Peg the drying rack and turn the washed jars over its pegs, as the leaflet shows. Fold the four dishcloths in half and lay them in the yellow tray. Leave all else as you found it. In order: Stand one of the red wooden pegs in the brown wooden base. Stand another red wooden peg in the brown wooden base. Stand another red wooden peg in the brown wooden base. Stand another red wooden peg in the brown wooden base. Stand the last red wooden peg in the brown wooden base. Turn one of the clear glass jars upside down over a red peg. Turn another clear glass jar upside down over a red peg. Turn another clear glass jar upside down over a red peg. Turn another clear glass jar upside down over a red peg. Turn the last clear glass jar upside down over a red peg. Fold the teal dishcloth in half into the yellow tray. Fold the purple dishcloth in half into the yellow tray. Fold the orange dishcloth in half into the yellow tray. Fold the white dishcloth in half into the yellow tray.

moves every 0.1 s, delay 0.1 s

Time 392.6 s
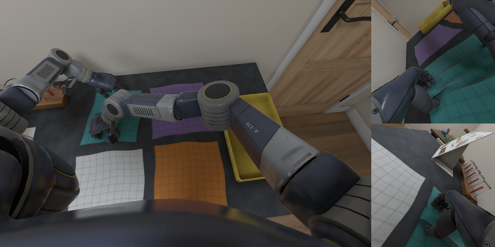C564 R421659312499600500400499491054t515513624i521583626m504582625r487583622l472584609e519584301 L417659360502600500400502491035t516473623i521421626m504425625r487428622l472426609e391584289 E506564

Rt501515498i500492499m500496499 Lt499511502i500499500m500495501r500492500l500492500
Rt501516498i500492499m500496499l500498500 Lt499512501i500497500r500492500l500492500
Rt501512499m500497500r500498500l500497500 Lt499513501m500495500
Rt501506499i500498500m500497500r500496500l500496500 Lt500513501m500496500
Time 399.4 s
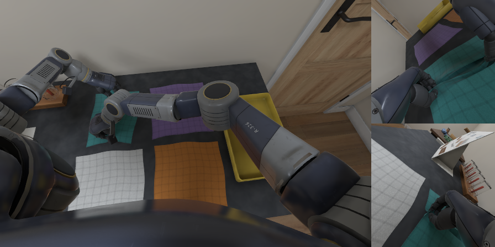C564 R421659312499600499400499491000t516545622i520558626m504556624r487553622l473556609e519584301 L416659360500600500400501491000t517455621i521442625m504440624r487444622l472443609e391584289 E506564

R501493499t501512495r500499500 L502492498
R501491499i499488496r500498500l500499500 L501491498
R501490499 L500490499e498493502
R501490499 L500489499
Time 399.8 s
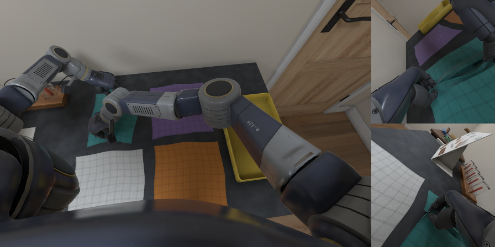C564 R421657312500600500400500491000t516545622i521558626m504555624r487552622l473554609e520583302 L417657360500600500400500491000t517455621i521442625m504440624r488445622l472444609e389583288 E506564

R501488499m500496499 L501488499
R501485498e500488505 L501486499
R501483499e500488505 L501483499
R501481499t501513495l500499500 L501481499
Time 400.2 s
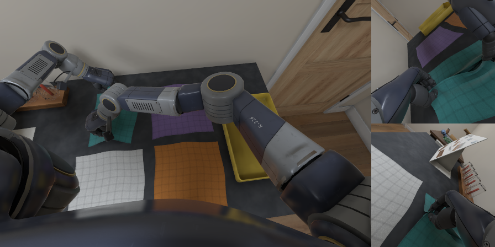C564 R421652312500600500400500491000t516545622i521557626m504554625r487551622l473553609e521579304 L416652360500600500400500491000t517455621i521442625m504440624r488445622l472444609e388580288 E506564

R501479498 L501479499
R501478499i499488495m501496498 L501478499
R501476499i499487495r500499500 L501476499e496487500
R501474499t501513494 L501474499e496485501
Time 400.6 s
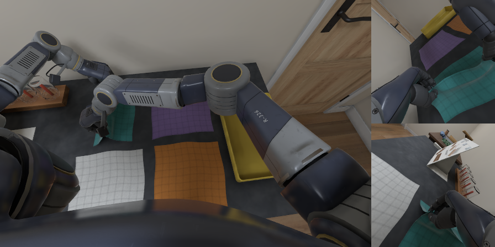C564 R421643312500600500400500491000t516545622i521558626m504554625r487551622l472552609e522574306 L416643360500600500400500491000t517455621i521442625m504440624r488445622l472444609e386576286 E506564

R501474498 L501473498
R501473498 L501473498
R501473499e500485503 L501473499
R501473499e500483503 L501474499
